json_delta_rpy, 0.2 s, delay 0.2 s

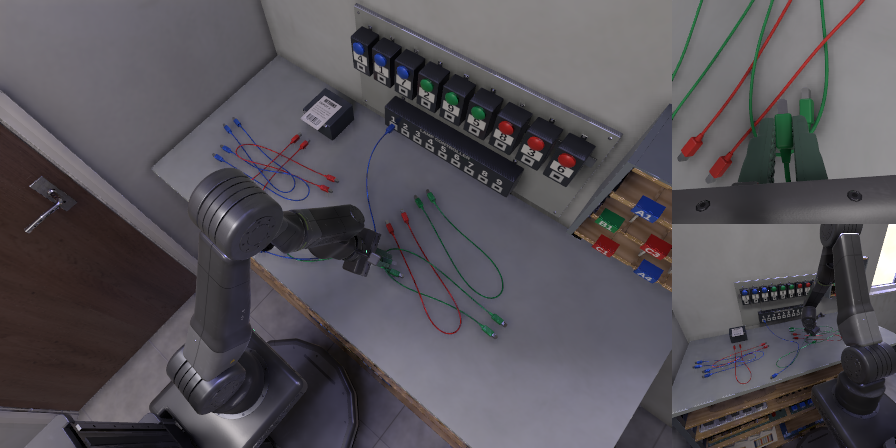R 526 -82 88, 42 -40 -81, -90 -30 -32, 13. Base. Camera 229 -345 1145, 25 37 -90, 66 -74 -12

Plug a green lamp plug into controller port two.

{"arm": {"position": {"x": 40.3, "y": 34.3, "z": 1.0}, "rotation": {"roll": 8.3, "pitch": -6.3, "yaw": 5.9}, "grip": 0.00}}
